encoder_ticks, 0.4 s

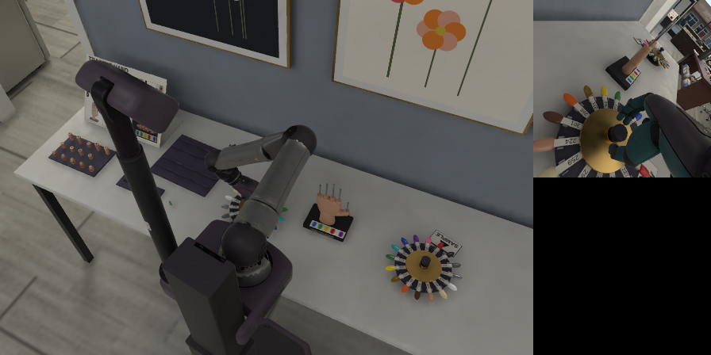R joints -8 83 57 98 89 -94 -5, 390 234 91, 0 0 -100, 33 -94 0, 40, tips 15 19 124, 23 74 125, 6 74 125, -10 41 66, -21 39 60. Torso joints 814. Base. Camera -407 -444 1501, 50 38 -78, 57 -82 -4
1955,2994,2700,3163,3065,984,1987,40,15,19,124,23,74,125,6,74,125,-10,41,66,-21,39,60,814,0,0,2048

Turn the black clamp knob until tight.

1954,2994,2700,3162,3066,984,1988,25,15,27,124,23,66,125,6,66,125,-10,41,65,-22,39,59,814,0,0,2048
